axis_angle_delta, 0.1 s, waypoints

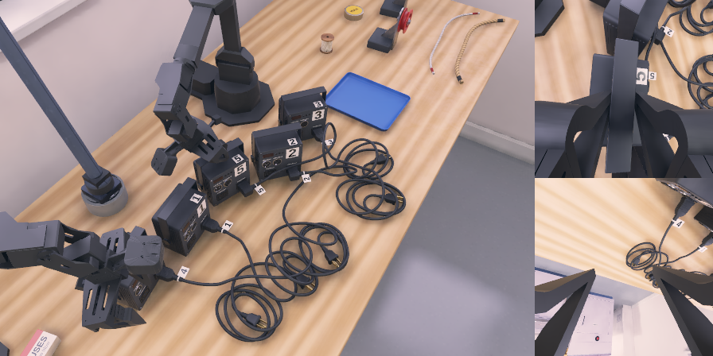R 358 -198 217, 34 24 -91, -57 82 0, 66. L 225 181 130, 24 40 -88, 94 -33 10, 20. Camera 700 -362 928, -34 53 -78, 84 54 0

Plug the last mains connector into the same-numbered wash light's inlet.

right position: 0.0 0.0 0.0; rotation: 0.09 -0.13 0.99 0.3
left position: -0.1 0.0 0.4; rotation: -0.83 0.34 -0.45 0.8; gripper: 4.6
